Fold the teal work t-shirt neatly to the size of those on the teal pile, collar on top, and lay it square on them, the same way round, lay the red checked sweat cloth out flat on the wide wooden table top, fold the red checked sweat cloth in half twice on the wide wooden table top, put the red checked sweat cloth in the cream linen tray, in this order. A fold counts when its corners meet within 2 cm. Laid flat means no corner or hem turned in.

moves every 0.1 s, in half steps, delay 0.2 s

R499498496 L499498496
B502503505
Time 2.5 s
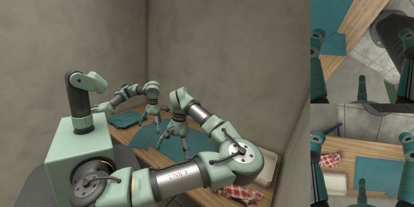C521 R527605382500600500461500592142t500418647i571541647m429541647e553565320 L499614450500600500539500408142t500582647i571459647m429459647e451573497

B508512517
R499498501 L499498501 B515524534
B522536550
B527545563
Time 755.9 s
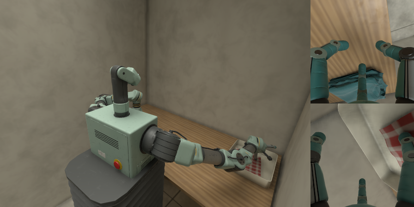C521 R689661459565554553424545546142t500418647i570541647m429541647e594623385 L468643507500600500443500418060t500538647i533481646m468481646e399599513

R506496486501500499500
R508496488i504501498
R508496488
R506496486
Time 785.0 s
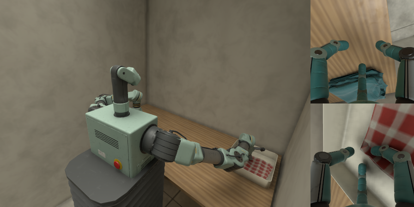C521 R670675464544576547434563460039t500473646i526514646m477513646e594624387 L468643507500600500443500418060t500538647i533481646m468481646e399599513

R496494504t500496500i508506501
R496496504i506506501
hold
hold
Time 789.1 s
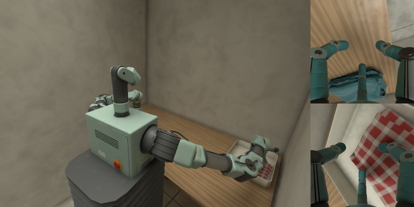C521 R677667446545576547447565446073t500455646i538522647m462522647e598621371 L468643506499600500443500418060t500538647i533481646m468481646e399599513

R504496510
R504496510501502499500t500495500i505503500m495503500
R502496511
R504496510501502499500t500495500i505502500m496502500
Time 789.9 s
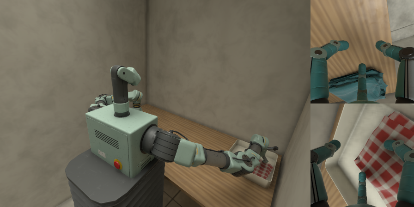C521 R680666450547574548448567447094t500445646i548528647m453528647e597620376 L468643506499600500443500418060t500538647i533481646m468481646e399599513

R502496511501500499500i503502500
R504494510t500495500i505503500m496502500
R501496507501500499500t500497500i502501500m498501500
R500496506t500495500i505503500m495503500
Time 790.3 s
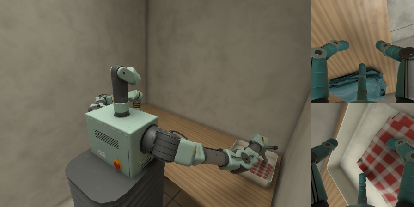C521 R681666453548573549448568448105t500440647i552530647m447530647e597619380 L468643506499600500443500418060t500538647i533481646m468481646e399599513

R498496504t500496500m496502500
R499498501
R499502499
R496508498
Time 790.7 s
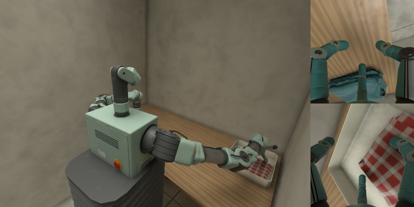C521 R681666454548573549448568449116t500434647i557533647m443533647e597619382 L468643506499600500443500418060t500538647i533481646m468481646e399599513

R496510498
R496514498
R496514498e498494510
R494514500e502486509
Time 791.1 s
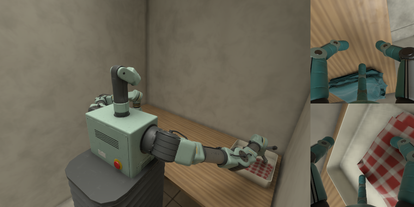C521 R682668454548573549448568449117t500434647i558533647m443533647e596619383 L468643506499600500443500418060t500538647i533481646m468481646e399599513

R496512498e505478506
R496510496e505478506
R497506494e505476506
hold
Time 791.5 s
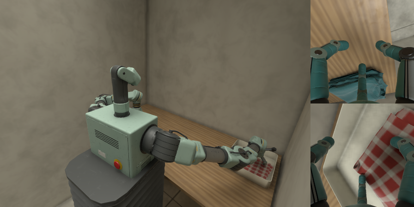C521 R681671454548573549448568449117t500434647i558533647m443533647e597618383 L468643506499600500443499418060t500538647i533481646m468481646e399599513

hold
Ri500501499
hold
hold
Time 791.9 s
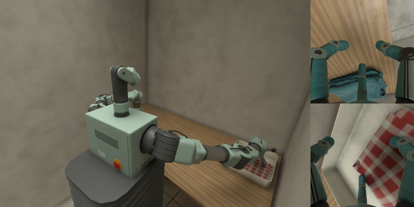C521 R682672454548573549448568449116t500434647i557532647m442533647e598614383 L468643507500600500443500418060t500538647i533481646m468481646e399599513

hold
R496498498i501502500
Rt500498500i503503500m499502500
R497498497501502499500i503504500m498502500
Rt500497500i505505500m497503500
R499498496
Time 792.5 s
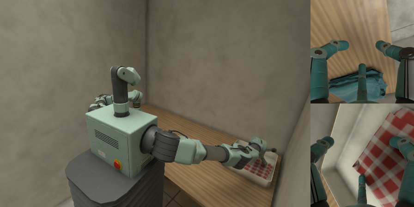C521 R682672454548573549448568449118t500433647i557532646m442533647e598614383 L468643506500600500443500418060t500538647i533481646m468481646e399599513

R500498494500502500500t500497500i506506499m496503499
R500498494i506506499m496503499
R500498494t500497500i507507499m495503499
R500498494500502500500i507506499m497501500
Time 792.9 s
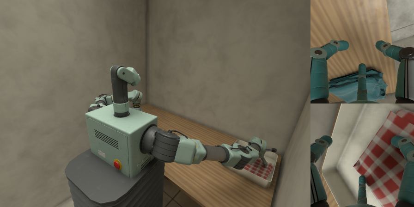C521 R682672454549572548448569449124t500429647i560534647m439535647e598614383 L467643507500600500443500418060t500538647i533481646m468481646e399599513

R499498493i505506498m500500501
R497498494501502501500
hold
Rm501499500
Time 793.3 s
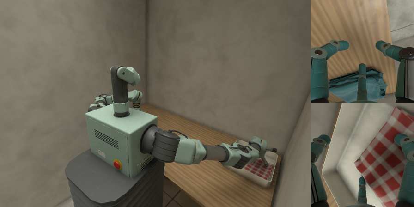C521 R683672453550573548448569450132t500427647i565537647m436537647e598614383 L467643507500600500443500418060t500538647i533481646m468481646e399599513

Ri501504499
hold
Ri500504500
hold
R493500498i499504500
R490500501e500496506
R487500504i499504499
R484500506i498504500
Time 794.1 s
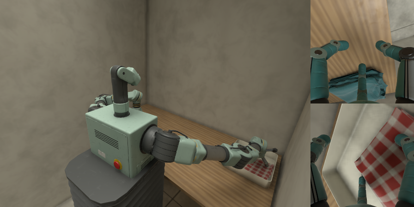C521 R683671453550573548448569450131t500427647i565537647m437536647e598614383 L468643506500600500443500418060t500538647i533481646m468481646e399599513

R481498509i497504500
R480498510
R481498512i496503500
R481500512i495503500
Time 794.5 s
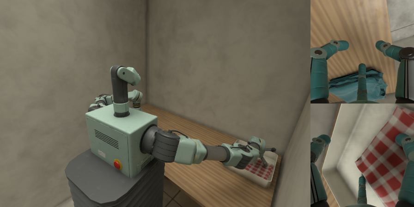C521 R681672454550573547448569450132t500427647i566537646m437536647e599613382 L468643506500600500443500418060t500538647i533481646m468481646e399599513

R481500512i495502500
R480500513
R478500512i496502501
R478498512
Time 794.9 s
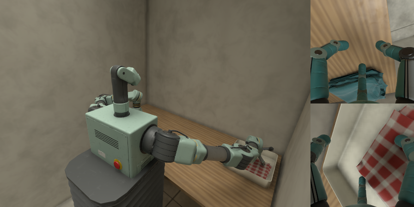C521 R679672456550573547448569450130t500427647i563537646m437536647e599613381 L468643506499600500443500418060t500538647i533481646m468481646e399599513

R480498510
R481498512
R483500511
R484500509
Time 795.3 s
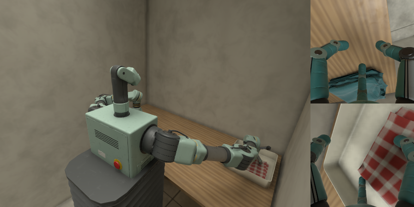C521 R676671458550573547448569450130t500427647i562537646m437536647e599613381 L468643506499600500443500418060t500538647i533481646m468481646e399599513

R486500508i498502501
hold
hold
Ri498502500
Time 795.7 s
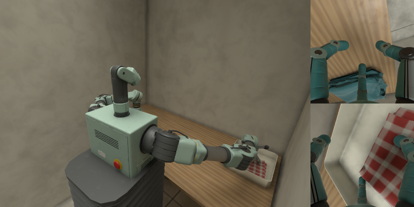C521 R675671460550573547448569450130t500427647i563537647m437536647e599613381 L468643506500600500443500418060t500538647i533481646m468481646e399599513

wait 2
R494496500
R494490500503500500500
R496482498
R499476499503500497500
R501472499503500497500
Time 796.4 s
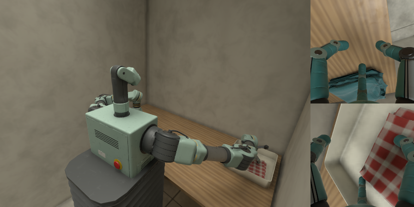C521 R674671460550573548447569450130t500427647i563537647m437536647e599613380 L468643507499600500443499418060t500538647i533481646m468481646e399599513

R504472499503500497500i501498500
R507474499503500497500
R510478496503500497500
R513482496503502497500i501499500
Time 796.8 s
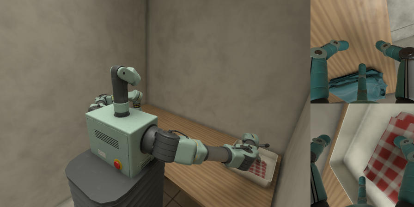C521 R675667460551571549448570451130t500427647i562538647m437536647e600612379 L468643506499600500443500418060t500538647i533481646m468481646e399599513

R516484496503502497500
R517486498503500497500
R519488497503500497500
R517490498
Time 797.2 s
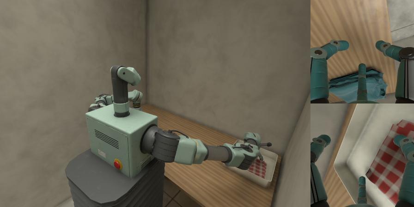C521 R678665460552570549449572452130t500427647i563536647m437536647e600611379 L468643506499600500443500418060t500538647i533481646m468481646e399599513

R513492496
R506494497501500499500
hold
hold
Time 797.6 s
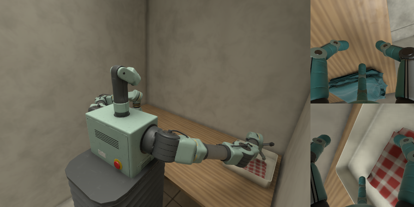C521 R681664460553569550450573453130t500427647i563536647m437536647e599611382 L468643507499600500443499418060t500538647i533481646m468481646e399599513

hold
R494486497499500501500t500499500i501501500m499501500
R493474495497500503500t500498500i502501500m498501500
R490456495496500504500
R488444492493500507500t500498500i502501500m498501500
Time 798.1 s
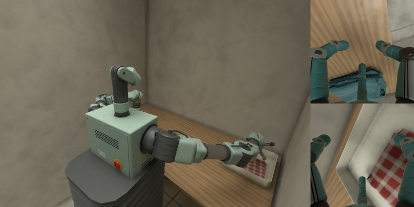C521 R682663460552569550450573453131t500426647i564537647m436537647e599611382 L468643506499600500443499418060t500538647i533481646m468481646e399599513

R482434489491500508500i501501500
R479430486490500509500t500498500i501501500m499501500
R474432483490500509500t500499500
R471436480491500511500t500498500i501501500m499501500
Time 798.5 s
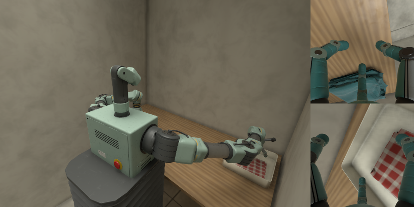C521 R680655459550573547447569450136t500424647i566538647m434538647e601606380 L468643506499600500443499418060t500538647i533481646m468481646e399599513

R468442477490500512500t500499500
R466448474490500512500t500499500i502501500m498501500
R463452474488500511500t500499500e505466482
R459458470490500509500t500498500m498501500
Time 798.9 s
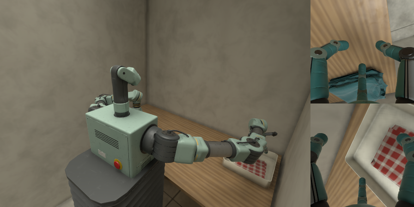C521 R675645455545578543443562447140t500422647i567539647m433539647e602601376 L468643506499600500443499418060t500538647i533481646m468481646e399599513

R456462467490500509500i501500500
R453468464490500512500t500498500i501501500
R452474465490500512500t500499500
R456478467491500511500t500499500i501501500m499501500
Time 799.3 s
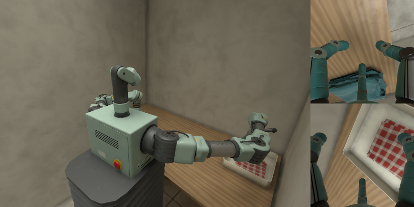C521 R669639451541583538439556443142t500420646i569540646m430540647e604595371 L468643506499600500443499418060t500538647i533481646m468481646e399599513

R462486473493500507500
R471490478494500505500i501500500
R481494488
hold
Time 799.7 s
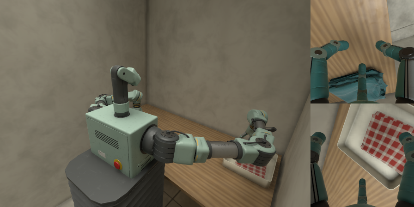C521 R662636446536587534436549441142t500418646i571541646m429541646e604593365 L468643506499600500443500418060t500538647i533481646m468481646e399599513

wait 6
R497496500
hold
hold
R493494501 Lt500503500i502499500m497498500
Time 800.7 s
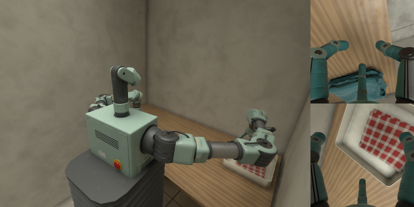C521 R660636445535588533436548440142t500418646i571541646m429541646e604592364 L468643506499600500443500418060t500538647i533481646m468481646e399599513

R486494502 Lt500504500i504498500m496498500
R474492507499500501500 Lt500505500i505497500m495497500
R466492510
R456492514497498503500 Lt500505500i504498500m496498500
R448492515 Li503498500m497498500
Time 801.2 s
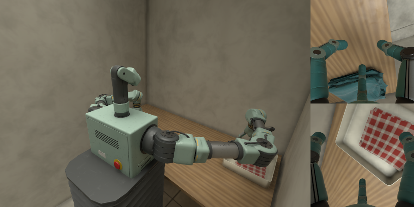C521 R659635445535588533436548440142t500418646i571541646m429541646e604592364 L468643506499600500443499418067t500542647i536479646m464479646e399599513

R443490517497498503500 Lt500505500i505497500m495497500
R437488520497498503500
R435488521496498504500 Lt500505500i505497500m495497500
R433490521
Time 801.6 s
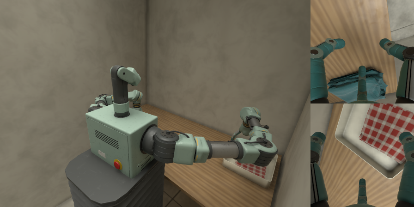C521 R651634448533589532436546439142t500418646i571541646m429541646e604592364 L468643507499600500443499418077t500547647i540477646m460477646e399599513

R433488521497498503500 Lt500505500i505497500m495497500
R433490521497498503500 Li503498500m497498500
R434488523497498506500 Lt500505500i505497500m495497500
R434490523 Li503498500m497498500
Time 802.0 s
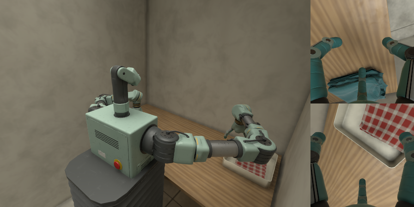C521 R640633452532590531436544437142t500418646i571541646m429541646e604590366 L468643507499600500443499418088t500552647i545474646m455474646e399599513

R435488521496498504500 Lt500506500i505497500m495497500
R434490520e499484531 Lt500503500i503499500m497499500
R434488520497498503500 Lt500506500i505497500m495497500
R434490520497498503500 Lt500502500i502499500m498499500
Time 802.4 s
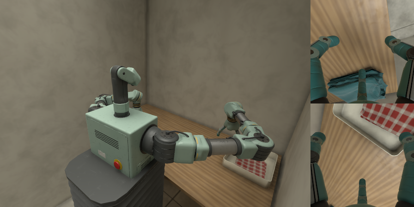C521 R630632456529591529435541436142t500418646i571541646m429541646e604589369 L468643507499600500443499418099t500558647i550471647m450471647e399599513

R434488520496498504500 Lt500506500i505497500m495497500
R435490521 Lt500502500i502499500m498499500
R434488523496500504500 Lt500506500i505497500m494497500
R435490521 Lt500502500i502499500m498499500
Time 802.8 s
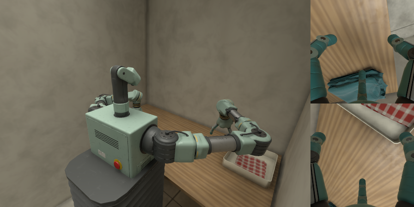C521 R619630460527592528435539435142t500418646i571541646m429541646e604586373 L468643507499600500443500418109t500563647i554469647m446469647e399599513

R437490520498498504500 Lt500506500i506497500m494497500
R441490519498498504500 Lt500502500i502499500m498499500
R448492515 Lt500507500i506496500m494496500
R457492512497498503500 Lt500503500i502498500m498498500
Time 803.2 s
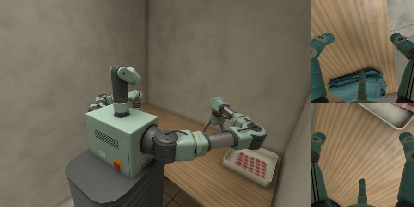C521 R608629464526593526435537434142t500418646i571541646m429541646e603584379 L468643507499600500443499418119t500568647i558466647m442466647e399599513

R466492510 Lt500506500i506496500m494497500
R474494507 Li504498500m496498500
hold
R492496500
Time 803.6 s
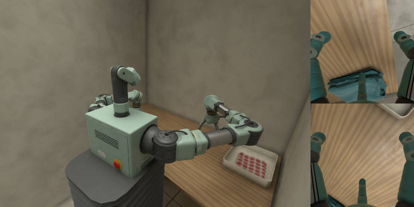C521 R600628466524594525435535433142t500418646i571541646m429541646e602582383 L468643507500600500443499418131t500574647i564463647m436463647e399599513

hold
hold
hold
hold
hold
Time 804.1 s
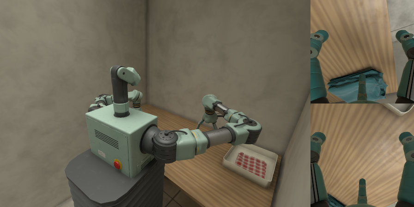C521 R598628467524594525435534432142t500418646i571541646m429541646e602582384 L467643507500600500443499418138t500577647i567462647m433462647e399599513

R500498497
L497498497
hold
R500498497
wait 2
E508499
E533496
E565493
E592490
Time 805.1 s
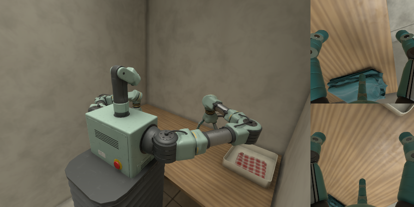C521 R599628467524594525435534432142t500418646i571541646m429541646e602582384 L467643506500600500443500418138t500577647i567462647m433462647e399599513

E601490
E586491
E555495
hold
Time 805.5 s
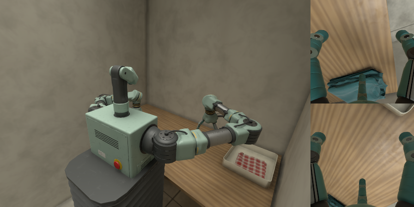C521 R599628467524594525435534432142t500418646i571541646m429541646e602582384 L467643506500600500443499418138t500577647i567462647m433462647e399599513

hold
R499498498
hold
hold
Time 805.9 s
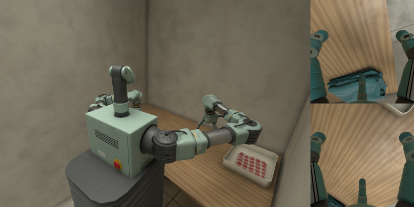C521 R599628467524594525435534432142t500418646i571541646m429541646e602582384 L467643506500600500443500418138t500577647i567462647m433462647e399599513

hold
hold
hold
hold
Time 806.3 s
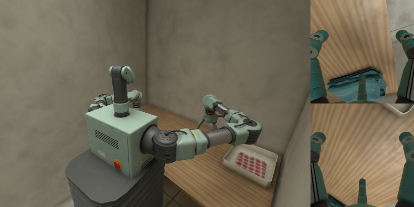C521 R599628467524594525435534432142t500418646i571541646m429541646e602582384 L467643506500600500443499418138t500577647i567462647m433462647e399599513

hold
hold
hold
hold
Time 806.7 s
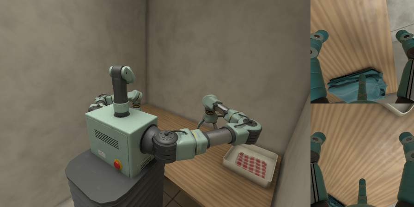C521 R599628467524594525435534432142t500418646i571541646m429541646e602582384 L467643506500600500443499418138t500577647i567462647m433462647e399599513

done
